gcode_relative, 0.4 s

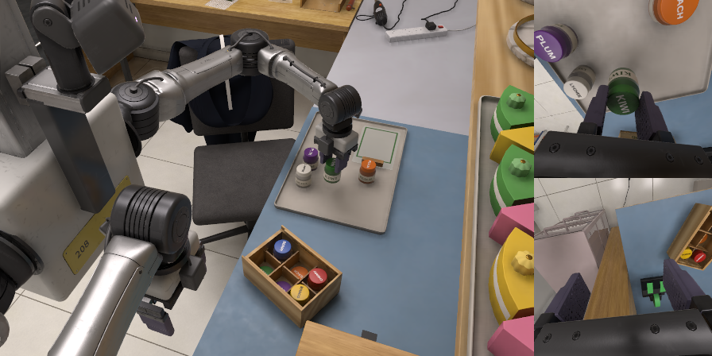R 340 -130 303, 0 0 -100, 0 100 0, 94. L 453 420 114, 0 0 -100, 89 -45 0, 37. Camera 592 -395 877, -26 66 -71, 94 34 -3

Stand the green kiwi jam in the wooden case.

T2 G91 G1 X-19.1 Y-74.8 Z33.7 A0.5 B0.7 C0.1 S25.9
